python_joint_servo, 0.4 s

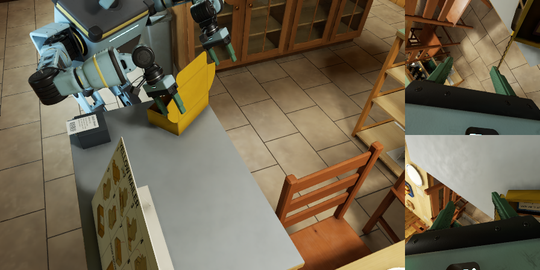R joints 131 43 -87 96 -101 82 -40, 623 -225 200, 50 2 -87, -87 -6 -50, 78. L joints 139 29 -95 97 80 -83 -18, 601 127 205, 50 4 -86, -86 -6 -50, 78. Torso joints 399. Base. Camera 1200 -835 946, -41 56 -72, 81 59 -1
right.servo_j([2.294, 0.750, -1.524, 1.674, -1.770, 1.434, -0.703])
right.gripper.move(0.078)
left.servo_j([2.418, 0.513, -1.664, 1.688, 1.398, -1.456, -0.316])
left.gripper.move(0.078)
torso.move(0.399)
base.move(0.000, 0.000, 0.000)

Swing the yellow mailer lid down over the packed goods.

right.servo_j([2.297, 0.775, -1.517, 1.758, -1.770, 1.448, -0.645])
left.servo_j([2.430, 0.517, -1.659, 1.754, 1.406, -1.470, -0.254])
